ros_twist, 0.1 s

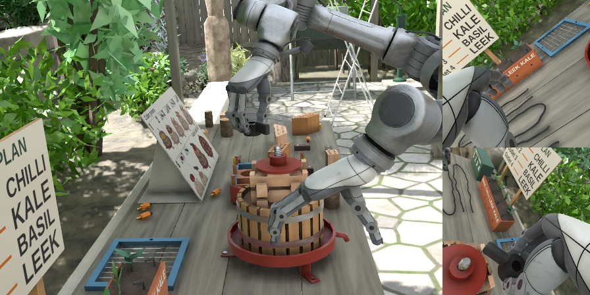R 627 12 298, 1 -1 -100, 86 51 1, 27, tips 15 28 134, 25 72 135, 6 71 135, -12 47 60. L 587 389 203, 3 -1 -100, -96 27 -3, 104, tips 7 27 126, 25 -129 125, 7 -129 125, -12 -129 121. Base. Camera 833 1143 602, -11 -95 -29, -99 14 -7

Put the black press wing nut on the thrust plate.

right_twist: {linear: {x: -0.109, y: 0.120, z: 0.028}, angular: {x: -0.02, y: 0.02, z: 0.69}}
right_gripper: {position: 0.013}
right_thumb: {thumb_x: 0.000, thumb_y: 0.000, thumb_z: 0.000}
right_index: {index_x: 0.000, index_y: 0.000, index_z: 0.000}
right_middle: {middle_x: 0.000, middle_y: 0.000, middle_z: 0.000}
right_ring: {ring_x: 0.000, ring_y: 0.000, ring_z: 0.000}
left_twist: {linear: {x: 0.000, y: 0.000, z: 0.000}, angular: {x: 0.00, y: 0.00, z: 0.00}}
left_gripper: {position: 0.104}
left_thumb: {thumb_x: 0.000, thumb_y: 0.000, thumb_z: 0.000}
left_index: {index_x: 0.000, index_y: 0.000, index_z: 0.000}
left_middle: {middle_x: 0.000, middle_y: 0.000, middle_z: 0.000}
left_ring: {ring_x: 0.000, ring_y: 0.000, ring_z: 0.000}
cmd_vel: {linear: {x: 0.000, y: 0.000}, angular: {z: 0.00}}
